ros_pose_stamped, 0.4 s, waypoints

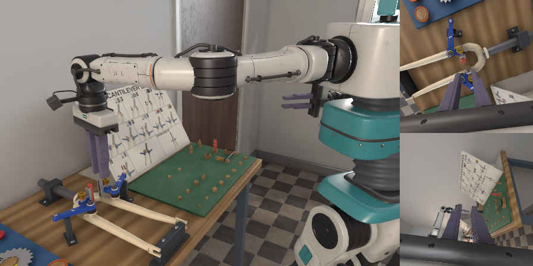R 390 51 198, 11 99 0, 0 0 -100, 22. L 175 755 135, 0 1 -100, 89 46 0, 24. Base. Camera -550 754 513, 87 -32 -37, -34 -94 1
right_pose: {position: {x: 0.3899, y: 0.0506, z: 0.1975}, orientation: {x: -0.706, y: 0.039, z: -0.042, w: 0.706}}
right_gripper: {position: 0.0219}
left_pose: {position: {x: 0.1746, y: 0.7552, z: 0.1353}, orientation: {x: -0.520, y: -0.854, z: -0.003, w: 0.003}}
left_gripper: {position: 0.0245}
base: {forward: 0.0000, left: 0.0000, turn_left: 0.000}

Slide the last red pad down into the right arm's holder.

left_pose: {position: {x: 0.2307, y: 0.6604, z: 0.1376}, orientation: {x: -0.742, y: -0.670, z: 0.000, w: -0.002}}
